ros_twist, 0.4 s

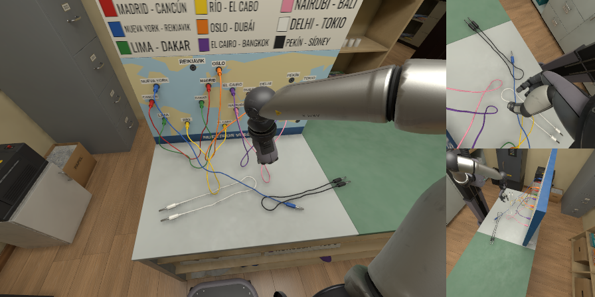R 452 -163 207, 59 -5 -81, -79 -26 -56, 15, tips 12 20 104, 13 58 105, 6 36 62, -9 34 55. Base. Head -6 49. Camera 128 -9 610, 66 -7 -75, -10 -99 0

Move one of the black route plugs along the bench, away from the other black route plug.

twist: {linear: {x: -0.036, y: -0.229, z: -0.076}, angular: {x: -0.46, y: 0.32, z: -0.16}}
gripper: {position: 0.015}
thumb: {thumb_x: 0.000, thumb_y: 0.000, thumb_z: 0.000}
index: {index_x: 0.000, index_y: 0.000, index_z: 0.000}
middle: {middle_x: 0.000, middle_y: 0.000, middle_z: 0.000}
ring: {ring_x: 0.000, ring_y: 0.000, ring_z: 0.000}
cmd_vel: {linear: {x: 0.000, y: 0.000}, angular: {z: 0.000}}
head: {pan: 0.00, tilt: 0.00}
